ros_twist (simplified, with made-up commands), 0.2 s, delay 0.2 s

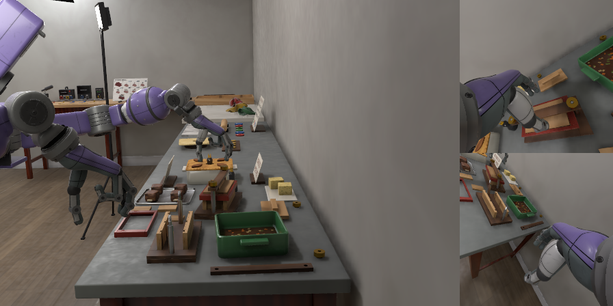R 467 -285 219, 0 0 -100, 85 52 0, 66, tips 15 6 125, 24 87 125, 6 87 125, -10 41 66. L 648 351 181, 0 -1 -100, -100 -9 0, 68, tips 15 -5 125, 24 -88 126, 6 -89 125, -10 -41 66. Base. Camera 711 -1093 490, -1 98 -20, 100 0 -3

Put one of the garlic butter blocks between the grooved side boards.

right_twist: {linear: {x: 0.000, y: 0.000, z: 0.000}, angular: {x: 0.00, y: 0.00, z: 0.00}}
right_gripper: {position: 0.066}
right_thumb: {thumb_x: 0.000, thumb_y: 0.000, thumb_z: 0.000}
right_index: {index_x: 0.000, index_y: 0.000, index_z: 0.000}
right_middle: {middle_x: 0.000, middle_y: 0.000, middle_z: 0.000}
right_ring: {ring_x: 0.000, ring_y: 0.000, ring_z: 0.000}
left_twist: {linear: {x: 0.000, y: 0.000, z: 0.000}, angular: {x: 0.00, y: 0.00, z: 0.00}}
left_gripper: {position: 0.068}
left_thumb: {thumb_x: 0.000, thumb_y: 0.000, thumb_z: 0.000}
left_index: {index_x: 0.000, index_y: 0.000, index_z: 0.000}
left_middle: {middle_x: 0.000, middle_y: 0.000, middle_z: 0.000}
left_ring: {ring_x: 0.000, ring_y: 0.000, ring_z: 0.000}
cmd_vel: {linear: {x: 0.156, y: 0.161}, angular: {z: 0.00}}
